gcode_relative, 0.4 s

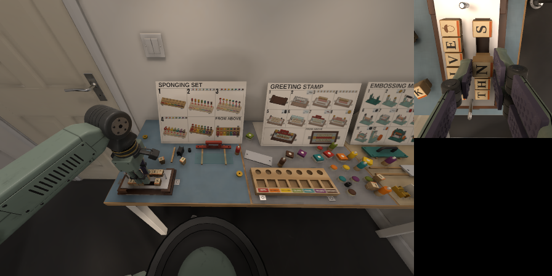R 485 226 91, 0 1 -100, -100 2 0, 23. Base. Head 0 46. Camera 237 0 539, 70 0 -72, 0 -100 0

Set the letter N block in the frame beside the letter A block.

G91 G1 X-0.2 Y0.2 Z-8.5 A0.0 B-0.7 C0.0 S18.6
